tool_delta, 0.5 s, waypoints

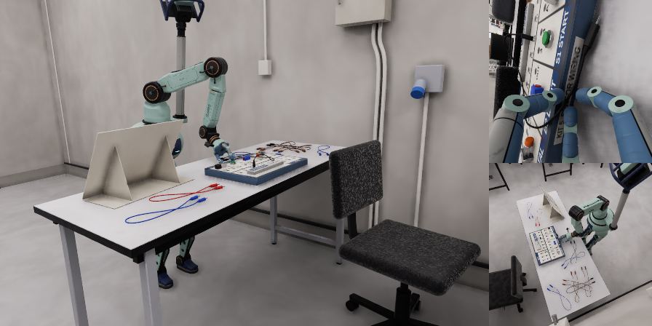R -81 396 1734, 51 48 -71, -13 86 49, 18, tips 0 -17 146, 14 8 146, -15 9 147. Base. Camera 1174, -1 23 97, 100 3 0

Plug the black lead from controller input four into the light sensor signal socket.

R500500501500500500490t500505500i496498500m504497500 B500500500
